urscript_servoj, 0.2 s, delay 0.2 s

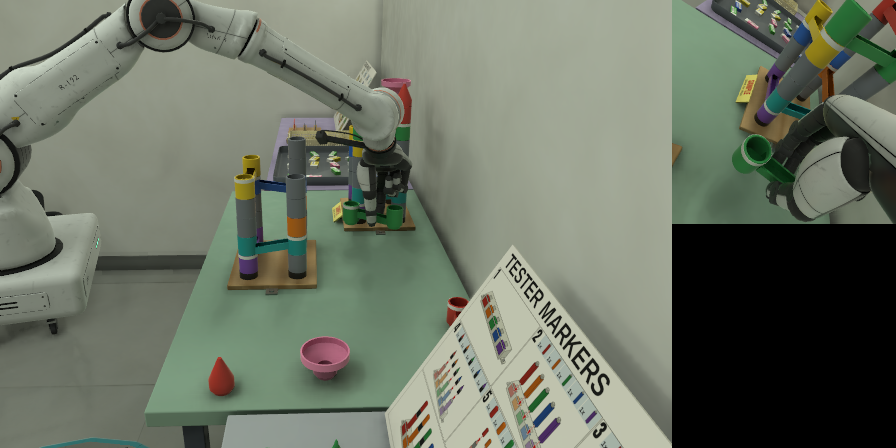R joints -1 49 72 29 57 -104, 772 135 85, 0 0 -100, 47 88 0, 17, tips 22 48 177, 33 86 178, 9 86 178, -14 60 80, -31 59 72. Torso joints 528. Base. Camera 359 -988 556, 26 89 -38, 96 -28 0
servoj([-0.0094, 0.8526, 1.2497, 0.5086, 1.0022, -1.8156])
rq_move(223)
set_thumb([0.022, 0.048, 0.177])
set_index([0.033, 0.086, 0.178])
set_middle([0.009, 0.086, 0.178])
set_ring([-0.014, 0.060, 0.080])
set_little([-0.031, 0.059, 0.072])
set_torso([0.528])
set_base([0.000, 0.000, 0.0000])

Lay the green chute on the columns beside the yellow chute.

servoj([-0.0533, 0.5458, 1.5805, 0.4961, 0.6280, -1.2118])
rq_move(251)
set_thumb([0.023, 0.063, 0.172])
set_index([0.033, 0.078, 0.176])
set_middle([0.008, 0.079, 0.176])
set_ring([-0.014, 0.060, 0.079])
